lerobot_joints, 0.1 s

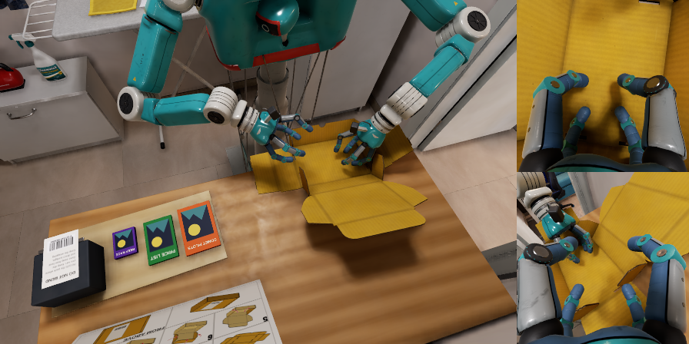R joints 21 40 -30 127 -128 47 -34, 432 -89 143, 50 77 -39, 27 -56 -78, 79, tips 0 -46 123, 46 0 123, 0 46 123, -46 0 123. L joints 57 44 -67 100 -98 55 -73, 443 75 27, 4 -53 -85, -69 -63 36, 51, tips 0 32 123, 32 0 123, 0 -33 123, -32 0 123. Torso joints 481. Base. Camera 781 -302 708, -47 14 -87, 30 95 -1
{"right_j1.pos": 20.6, "right_j2.pos": 39.9, "right_j3.pos": -29.6, "right_j4.pos": 126.6, "right_j5.pos": -128.1, "right_j6.pos": 46.7, "right_j7.pos": -34.1, "right_grip.pos": 63, "right_thumb_x.pos": 0.0, "right_thumb_y.pos": -46.4, "right_thumb_z.pos": 123.1, "right_index_x.pos": 46.3, "right_index_y.pos": 0.0, "right_index_z.pos": 123.3, "right_middle_x.pos": 0.0, "right_middle_y.pos": 46.4, "right_middle_z.pos": 123.1, "right_ring_x.pos": -46.3, "right_ring_y.pos": 0.0, "right_ring_z.pos": 122.9, "left_j1.pos": 56.8, "left_j2.pos": 43.9, "left_j3.pos": -66.9, "left_j4.pos": 99.6, "left_j5.pos": -98.1, "left_j6.pos": 54.8, "left_j7.pos": -73.2, "left_grip.pos": 41, "left_thumb_x.pos": 0.0, "left_thumb_y.pos": 32.0, "left_thumb_z.pos": 123.2, "left_index_x.pos": 31.5, "left_index_y.pos": 0.0, "left_index_z.pos": 123.3, "left_middle_x.pos": 0.0, "left_middle_y.pos": -32.9, "left_middle_z.pos": 123.2, "left_ring_x.pos": -31.7, "left_ring_y.pos": 0.0, "left_ring_z.pos": 122.7, "t1.pos": 480.8, "forward.pos": 0.0, "left.pos": 0.0, "turn_left.pos": 0.0}

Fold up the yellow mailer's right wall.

{"right_j1.pos": 1.1, "right_j2.pos": 32.9, "right_j3.pos": -24.1, "right_j4.pos": 138.1, "right_j5.pos": -146.8, "right_j6.pos": 47.4, "right_j7.pos": -18.4, "right_grip.pos": 63, "right_thumb_x.pos": 0.0, "right_thumb_y.pos": -46.7, "right_thumb_z.pos": 123.1, "right_index_x.pos": 46.8, "right_index_y.pos": 0.0, "right_index_z.pos": 123.3, "right_middle_x.pos": 0.0, "right_middle_y.pos": 47.0, "right_middle_z.pos": 123.0, "right_ring_x.pos": -46.8, "right_ring_y.pos": 0.0, "right_ring_z.pos": 122.9, "left_j1.pos": 56.3, "left_j2.pos": 43.7, "left_j3.pos": -68.6, "left_j4.pos": 98.5, "left_j5.pos": -97.4, "left_j6.pos": 53.3, "left_j7.pos": -74.1, "left_grip.pos": 58, "left_thumb_x.pos": 0.0, "left_thumb_y.pos": 32.0, "left_thumb_z.pos": 123.9, "left_index_x.pos": 31.9, "left_index_y.pos": 0.0, "left_index_z.pos": 123.4, "left_middle_x.pos": 0.0, "left_middle_y.pos": -54.8, "left_middle_z.pos": 125.1, "left_ring_x.pos": -64.2, "left_ring_y.pos": 0.0, "left_ring_z.pos": 123.3, "t1.pos": 480.0, "forward.pos": -0.1, "left.pos": 0.0, "turn_left.pos": 0.0}
